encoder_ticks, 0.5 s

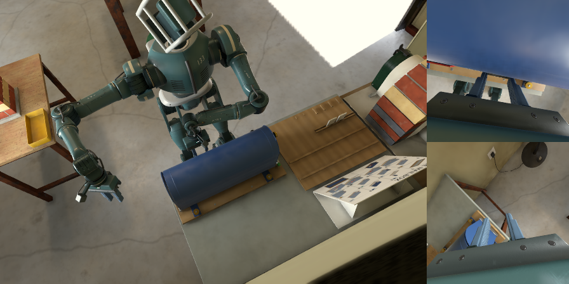R joints 121 78 -109 93 -87 85 48, 472 -473 1067, 29 0 -96, -53 -83 -16, 36. L joints 77 0 -90 102 62 -96 99, 369 -87 905, 27 0 -96, -1 -100 0, 44. Torso joints 391. Base. Camera 935 -179 2023, -47 13 -87, 42 90 -9
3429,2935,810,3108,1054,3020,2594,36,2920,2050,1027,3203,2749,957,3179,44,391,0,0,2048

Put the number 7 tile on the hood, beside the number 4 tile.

3429,2935,809,3107,1054,3020,2594,36,2913,2051,1026,3190,2752,965,3167,38,391,0,0,2048
